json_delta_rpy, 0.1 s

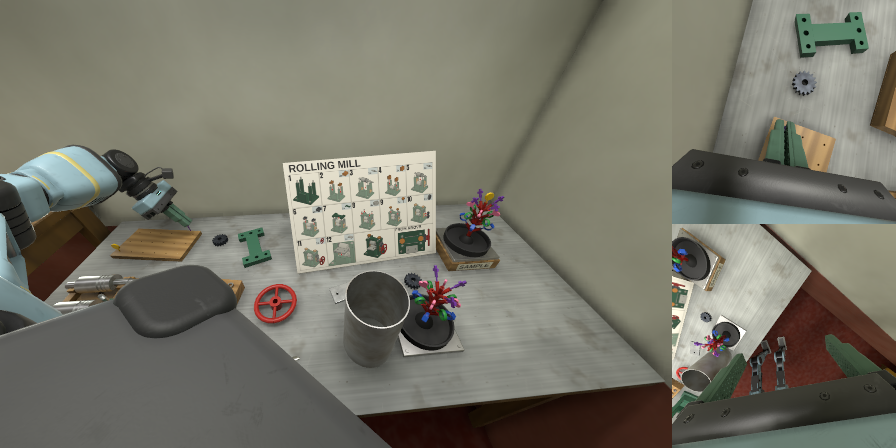R 535 -257 384, 0 0 -100, 0 -100 0, 110. L 325 740 70, 30 -35 -89, -76 -65 0, 3. Base. Head 36 41. Camera 172 50 522, 61 44 -66, 59 -81 0

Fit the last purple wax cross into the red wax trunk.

{"left": {"position": {"x": 0.8, "y": -8.4, "z": 24.4}, "rotation": {"roll": 0.4, "pitch": 0.3, "yaw": -2.0}, "grip": 0.00}}
